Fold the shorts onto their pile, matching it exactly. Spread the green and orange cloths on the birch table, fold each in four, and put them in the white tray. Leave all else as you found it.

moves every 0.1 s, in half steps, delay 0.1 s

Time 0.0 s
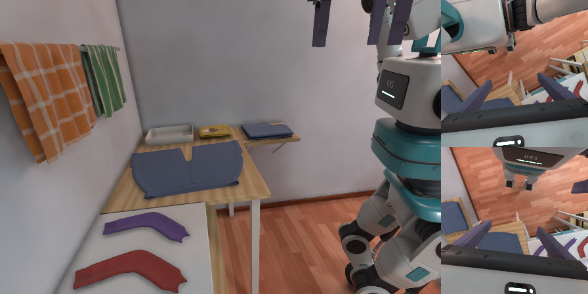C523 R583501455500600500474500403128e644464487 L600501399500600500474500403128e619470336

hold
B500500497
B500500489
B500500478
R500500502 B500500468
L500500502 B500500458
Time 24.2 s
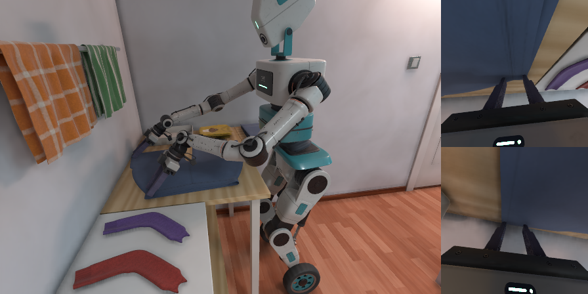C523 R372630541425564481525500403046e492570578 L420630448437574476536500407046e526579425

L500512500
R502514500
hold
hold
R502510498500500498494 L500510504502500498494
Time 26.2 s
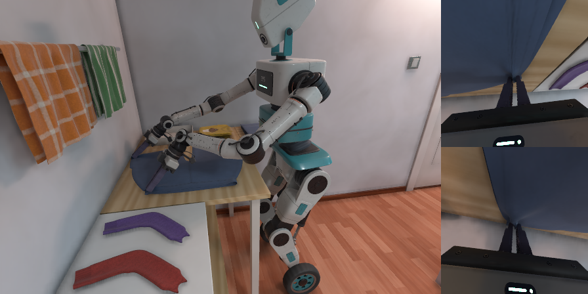C523 R373630537425564480525500403010e492571576 L418630453437574476535500406011e523579428

R502508500500500498495 L500506502502500498500
hold
hold
hold
R500492502502502498490 L500498500500500500490
R500474504 L500486500
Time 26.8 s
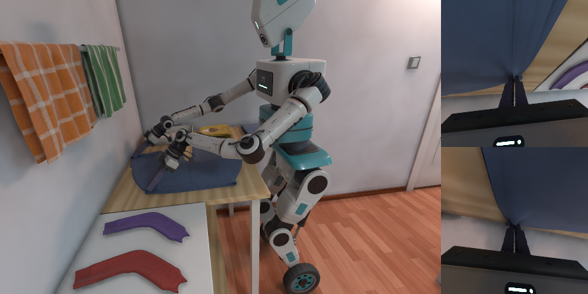C523 R373630536426564480526500403004e492571576 L418630453437574476535500407005e523579428

R500462504 L500480500
R502458502 L502476500500502500500
R506456500 L502476498498502502500
R508454502e499488532 L502476498
R510452504 L504476500
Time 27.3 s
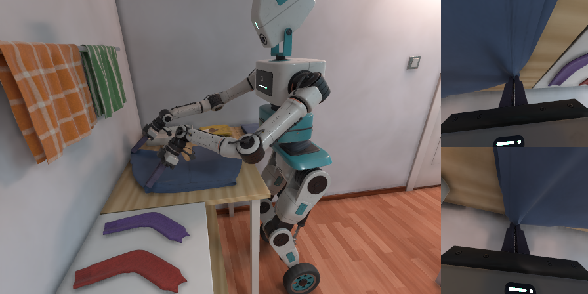C523 R374620537426565481525500403004e492570581 L419625453437574477534500406004e523578426

R512450503 L506474502500502500500
R514448503500502500500 L506472502498504502500
R516446503 L508472500
R520444503 L510472500500502502500
R524444505 L510472502500502502500
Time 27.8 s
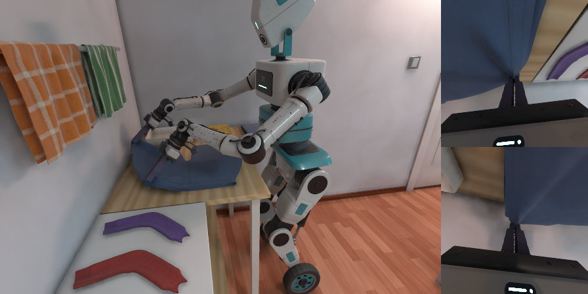C523 R378606537426564482524500403004e492567589 L420618453435573478533500405004e524576423

R528444505 L512472501e499486486
R530444505500502500500 L512470501498502502500e501488486
R532446507 L514472503e503494488
R536448506 L516474503500502502500
R538450506 L518472503498502502500
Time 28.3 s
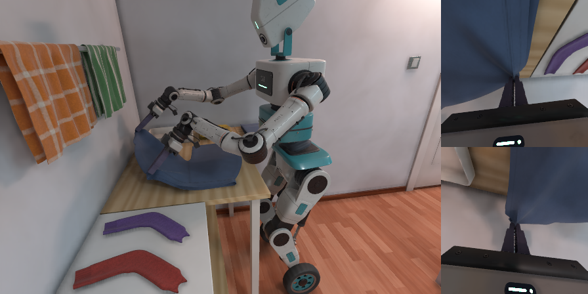C523 R386591539425564483523500403004e493564597 L424610454433571479531500405004e525574420

R540452508 L518474503
R544454508500502500500 L518474503500502502500
R546458508 L520474503500504502500
R546462508e507484528 L522478503
R546464508 L522480503498502502500
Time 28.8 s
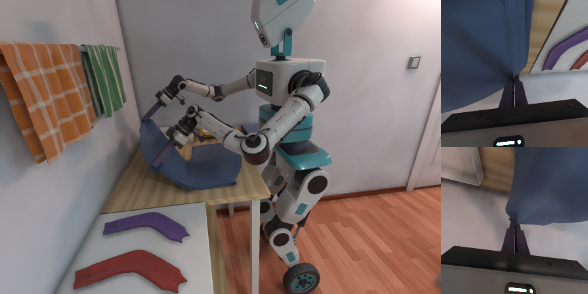C523 R398577541425564484522500402004e495561605 L429602455431570480528500404004e526573416

R546468508 L520480503498502502500
R548470506500502498500 L520480503
R546474508 L522482503500502500500
R544476508 L522484503500502502500
R544480508500500500500 L520488503500502502500
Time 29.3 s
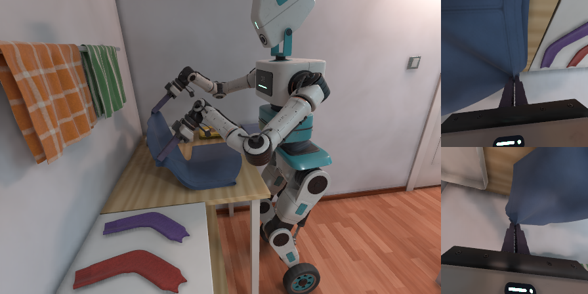C523 R411569543425564484521500402004e498558611 L435597456430569481526500404004e528573413

R542482506 L518488505
R538486506 L518488503498502500500
R536488506 L518490503
R532490505 L516492503500502502500
R526492505 L512494501
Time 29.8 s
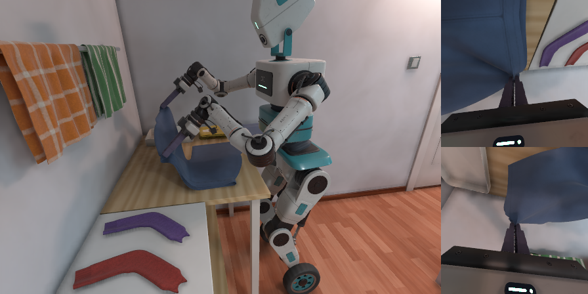C523 R423564545425564484521500402004e500557616 L440593457429568482525500403004e529573412

R516496503500502500500 L506496500
hold
hold
hold
hold
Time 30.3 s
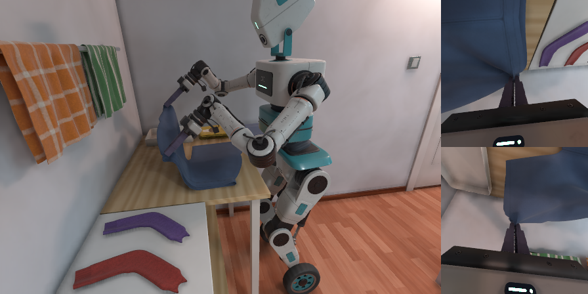C523 R427563546425564485520500402004e501557617 L442592457428567482524500403004e530573411

hold
hold
hold
hold
hold
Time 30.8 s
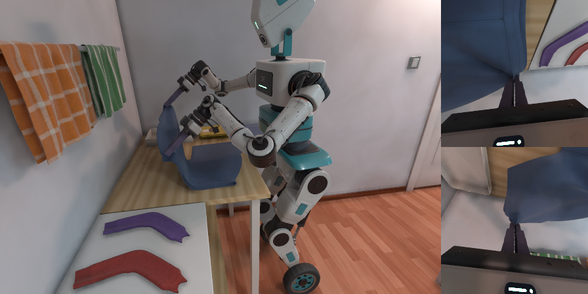C523 R427563546425564485520500402004e501557617 L442592457428567482524500403004e530573411

hold
R500500500
hold
hold
hold
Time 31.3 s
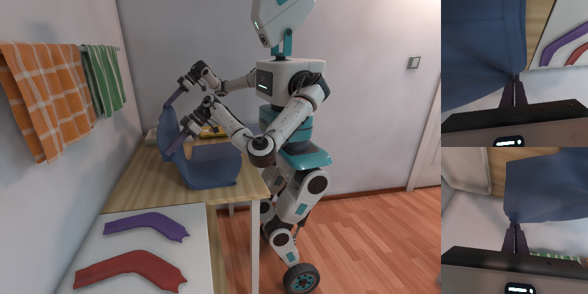C523 R426563546425564485520500402004e501557617 L442592457428567482524500403004e530573411

hold
hold
hold
hold
hold
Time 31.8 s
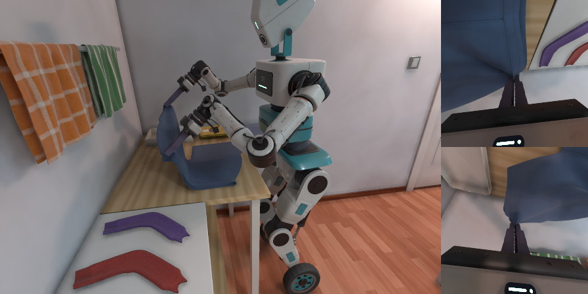C523 R426563546425564485520500402004e501557617 L442592457428567482524500403004e530573411

hold
hold
hold
hold
B497500500
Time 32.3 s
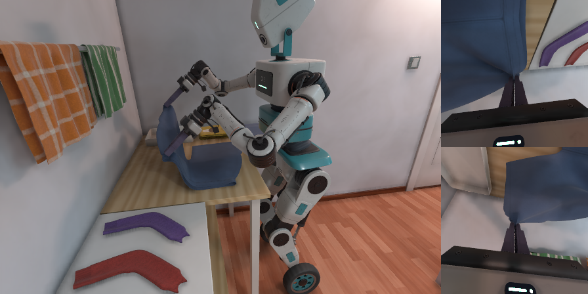C523 R426563546425564485520500402004e501557617 L442592457428567482524500403004e530573411

B487500500
B473500500
B459500500
B449500500
B446500500
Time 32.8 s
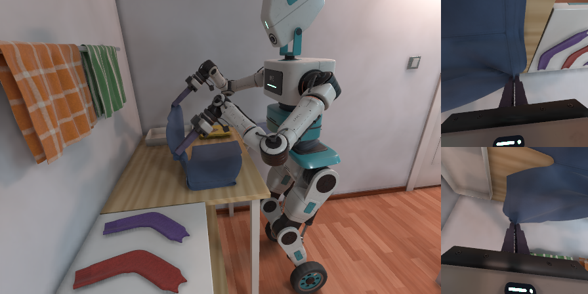C523 R440563548425564485520500402004e512557619 L455592460428567482524500403004e541573413

B449500500
B456500500
B468500500
B484500500
hold
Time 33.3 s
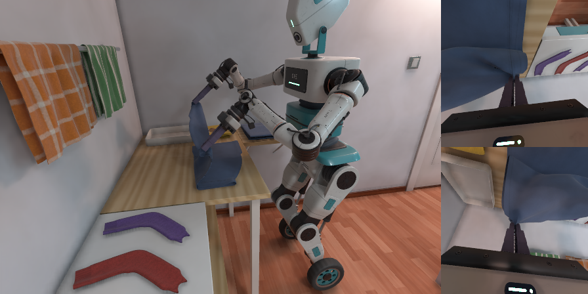C523 R464563553424564485520500402004e537557624 L480592464428567482524500403004e566573417

hold
hold
hold
hold
hold
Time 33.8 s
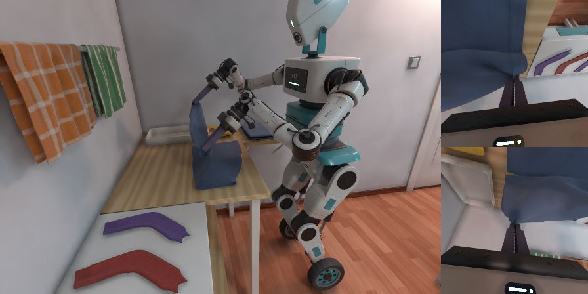C523 R463563553425564485520500402004e538557624 L479592464428567482524500403004e567573417

hold
hold
hold
hold
hold
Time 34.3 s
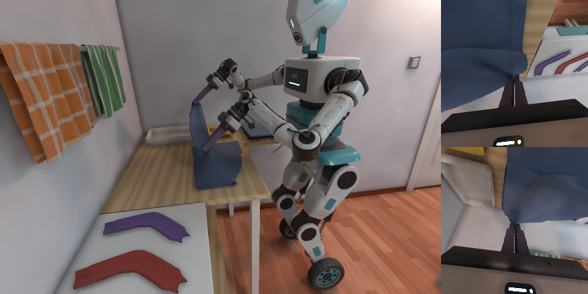C523 R463563553425564485520500402004e538557624 L479592464428567482524500403004e567573417

hold
hold
hold
hold
hold
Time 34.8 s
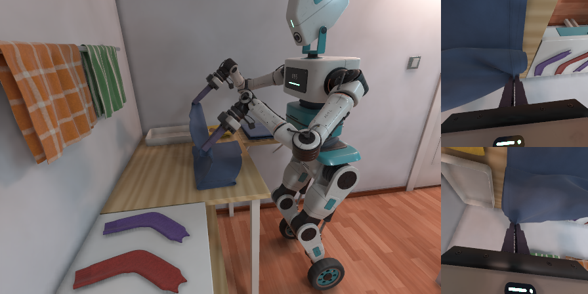C523 R463563553425564485520500402004e538557624 L479592464428567482524500403004e567573417

hold
hold
hold
hold
hold
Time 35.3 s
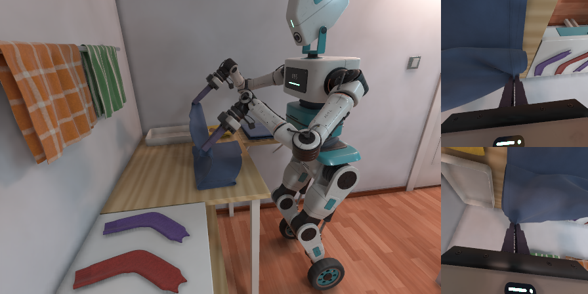C523 R463563553425564485520500402004e538557624 L479592464428567482524500403004e567573417

hold
hold
hold
hold
hold
hold
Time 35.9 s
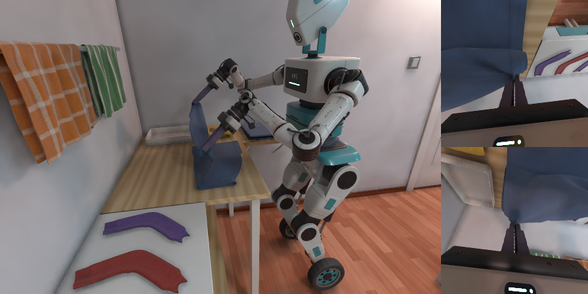C523 R463563553425564485520500402004e538557624 L479592464428567482524500403004e567573417

hold
hold
hold
hold
hold
hold
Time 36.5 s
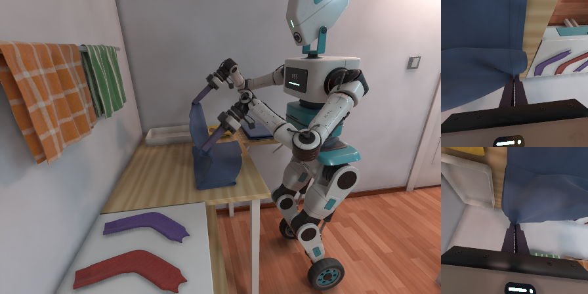C523 R463563553425564485520500402004e538557624 L479592464428567482524500403004e567573417

hold
hold
Re497514488
Re497540474
R500500500e496554462
Re498556454
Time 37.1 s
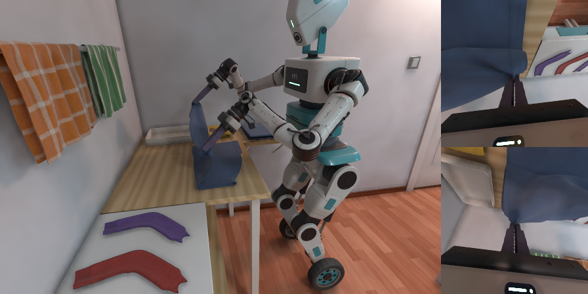C523 R463563553425564484520500402004e538561621 L479592464428567482524500403004e567573417

Re498552450
Re500552446
Re502548446
hold
R500500500e499508488
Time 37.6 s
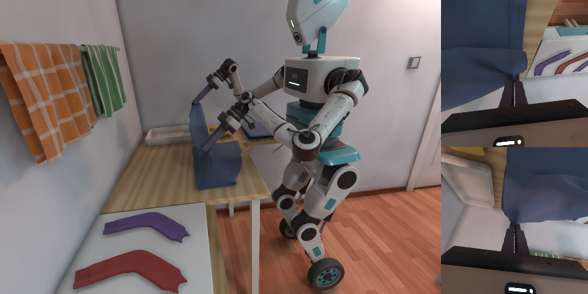C523 R463563553425564484520500402004e538576608 L479592464428567482524500403004e567573417

hold
hold
hold
hold
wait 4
R506510502500500502500 L500506500500502502500
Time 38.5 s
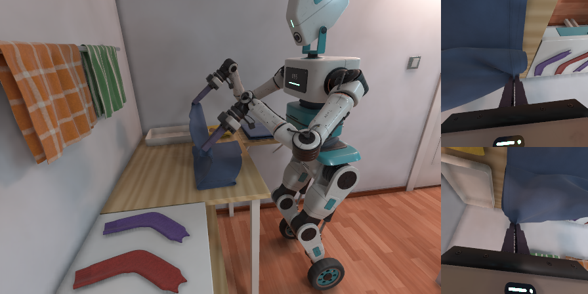C523 R463563553425564485520500402004e538577606 L479592464428567482524500403004e567573417

R512522503 L502512500498502506500
R516530503498500504500 L502516502498502508500
R518532503498500506500 L502518502498502508500
R520534503500502506500 L504518500496504510500
R520536505500502504500 L504518502496504510500
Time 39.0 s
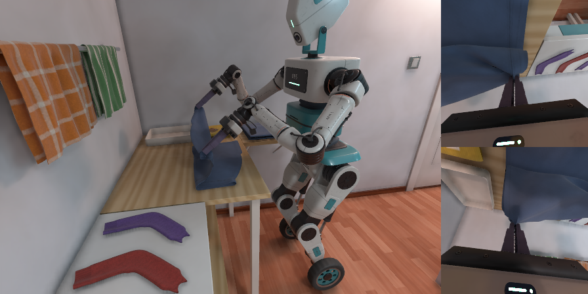C523 R467570554422561484520500402004e544582610 L479596464424562483522500403004e570576416

R524538505498500504500 L506518502498504510500
R526538505498500506500 L506520502498504510500
R526538505500502506500 L506520502499504512500
R526540505500502506500 L508520504497504512500
R528538507498502508500 L510518502497502512500
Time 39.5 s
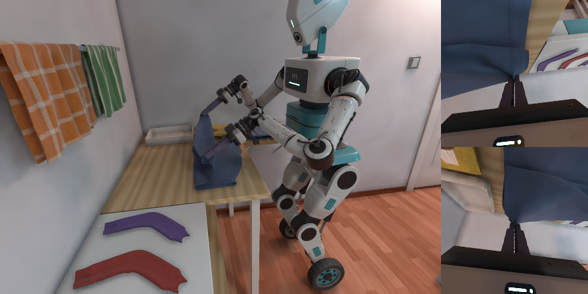C523 R474581555419557485518500402004e555589615 L481602465417553484519500402004e576580414

R530536507498502508500 L512516501499502512500
R530536507498502508500 L512516503499504512500
R530536505498502508500 L512516503498504510500
R530532505500502508500 L514514501498502510500
R530530507500502506500 L514512501498502510500
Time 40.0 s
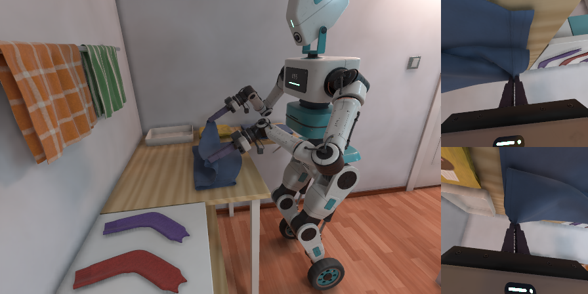C523 R482591557414550486517500401004e571595622 L484606466411544486516500401004e583584412

R530528507498500506500 L514512501498504510500
R526526505498500506500 L514510503498504510500
R524522503500502506500 L512510503498502508500
R522520503500502504500 L510508504498500506500
R512512503 L506506500500500504500
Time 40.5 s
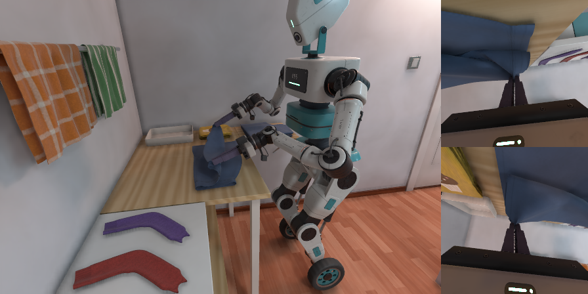C523 R490598558412545486516500401004e585596626 L488609466407536487514500401004e589586410

L502502500
R500500500
hold
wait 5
R492486500 L496492498e492492496
R484472499 L490482498e486490497
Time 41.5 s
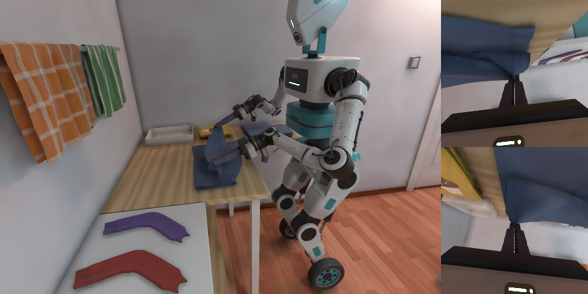C523 R491599558411544486515500401004e588596627 L488610466407535487514500401004e590587411

R478464495500498498500 L488478497e486490501
R476460495500498496500 L486478497500498500500
R474458495 L484478497
R470460495500498498500 L482478497500498500500
R466460496502498496500 L480478497
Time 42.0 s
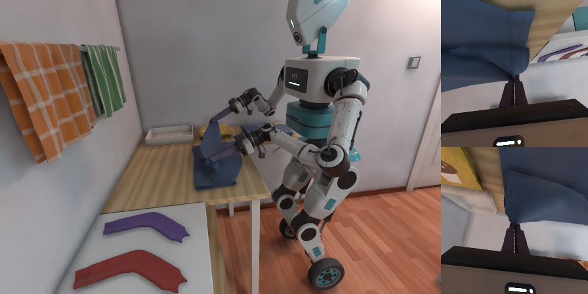C523 R485589557412546485516500401004e576595624 L485604466407534486515500401004e586585410

R462460494 L478480495500498500500
R460462492500498498500 L476482493
R460464492500498498500 L476486495500498500500
R458466494500498498500 L474486497500498502500
R456470492500498500500 L474488495498498502500
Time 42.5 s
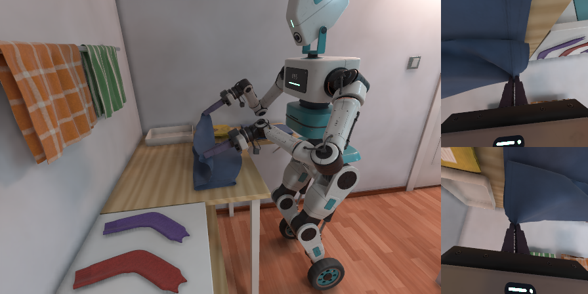C523 R474578555414549484518500402004e561592618 L479599464407534484517500401004e582583412

R452472492498498506500 L472488493498498502500
R450472492498500510500 L470490495e482490505
R450474492499500512500 L472492495500498502500e482488505
R449476490499498514500 L472492493
R449478490497498514500 L472494495500500502500
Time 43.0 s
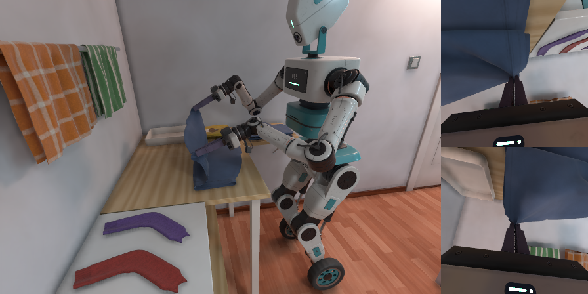C523 R461571553412544483519500402004e552589613 L471596463407533482519500402004e577581414

R449482490497500512500 L472494495500500502500
R451484490498500510500e484492491 L472494495
R456486492498500510500 L474496495500498502500
R460490494498498508500 L476498495
R466494494498498508500 L480498495
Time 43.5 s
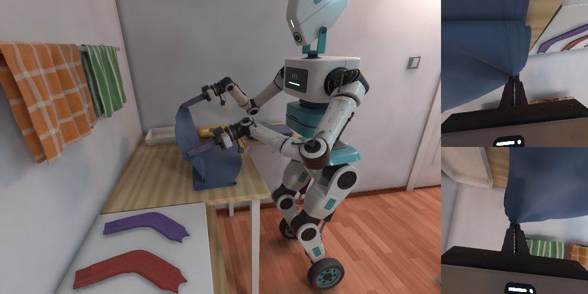C523 R447566550408534481520500402004e548587609 L463595461407531481520500402004e574580417

R480496497 L488498497
hold
hold
hold
hold
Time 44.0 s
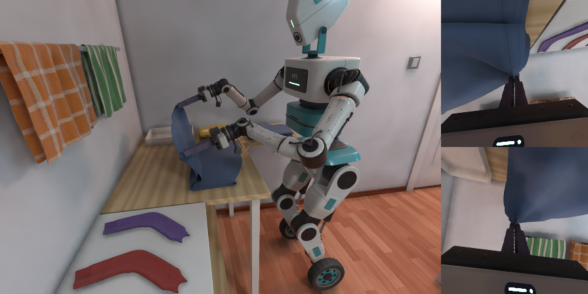C523 R442565549407531480521500402004e547587608 L460594461407531481520500402004e572580418

hold
hold
hold
hold
hold
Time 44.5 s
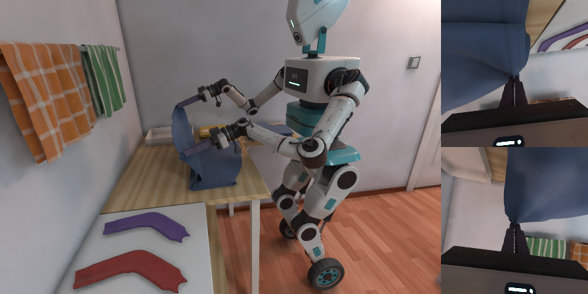C523 R442565549407531480521500402004e547587608 L460595461407531481520500402004e572580418

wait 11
R500508500 L502500500
R500518500 L504500502
R500520500 L506502502
R502518500 L508502502
R502516500 L508500502
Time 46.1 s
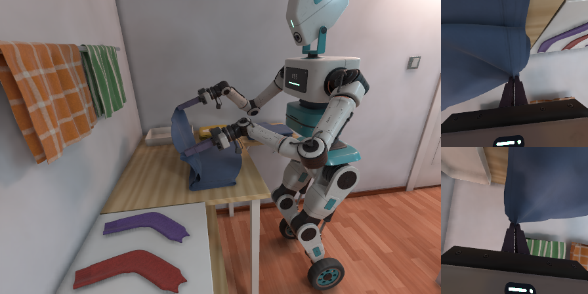C523 R442569549407531480521500402004e549588608 L461595461407531481520500402004e573580418

R504514502 L510500502
R510512504 L512502501
R516508505500502500500 L514502503
R526506507 L518504503498500502500
R536506506 L522504503
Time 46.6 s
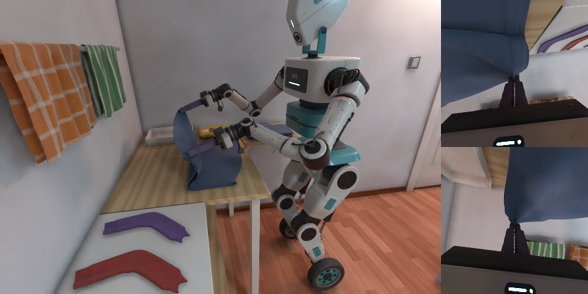C523 R445572550407531481520500402004e552590609 L464595462407531481520500402004e574581417

R544504508 L522502505500502502500
R547504510500502500500 L522504505e510500490
R544506508 L522504505
R542508508 L522504503
R540510508500502500500 L520506503500502502500
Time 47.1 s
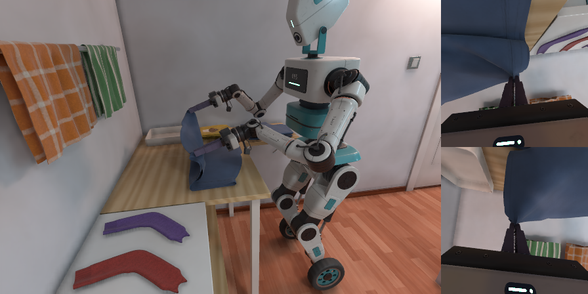C523 R457574552407531482519500402004e559593614 L470596463406530482519500402004e578582415

R536512506 L518506505
R534514504 L518510503498502502500
R534514506e527502517 L518510503
R534516506e529502517 L518510503500502502500
R534520506502502500500e533506513 L518512503500502502500
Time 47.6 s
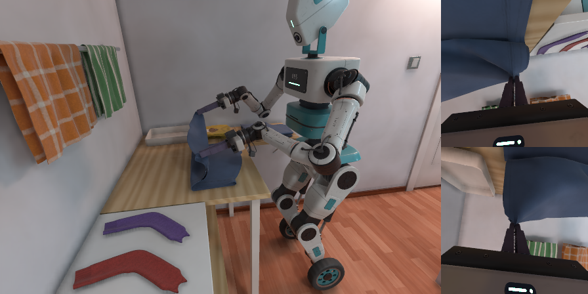C523 R468577554406531482518500402004e567596618 L476598464405528483518500402004e581584413

R534522504 L518512505
R534522504 L518514503500502502500
R532522507 L516514503
R530522507500502500500 L514514501500502502500
R518514505 L510508502
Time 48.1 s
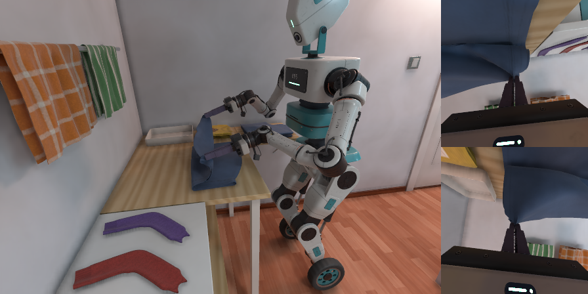C523 R477583556406531483518500402004e577597622 L480602465405526485516500401004e585586412

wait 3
L500500500
hold
hold
R498500500 L498500500
hold
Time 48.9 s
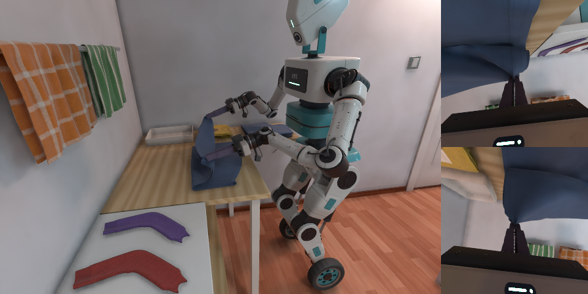C523 R478585556406531484517500401004e580598622 L481603465405526485515500401004e587586412

hold
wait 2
R484480497 L492492498
R466460494500498500500 L484486497500498498500
R458458492 L478484495
R460460492 L480486495
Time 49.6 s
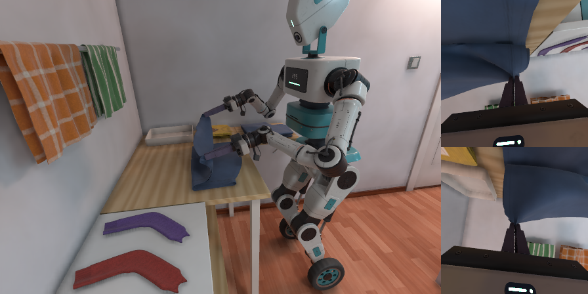C523 R474580556406531484517500402004e574597620 L479601465405526485516500401004e585586413

R462462492 L482486495500498500500e482490503
R462466494500498500500 L482486495
R460472494 L482490497500498498500
R460474492 L482490497500498498500
R458478492e465484488 L482492497500498498500
